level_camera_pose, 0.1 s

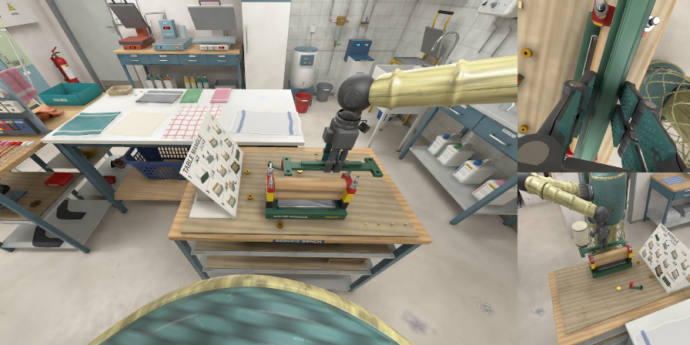R 241 417 456, 0 100 0, -2 0 -100, 30. Base. Camera 685, 0 71 70, 100 0 0
R560604364500600500498500400030 B500500500

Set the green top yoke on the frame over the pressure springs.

R552604364500600501498501400010
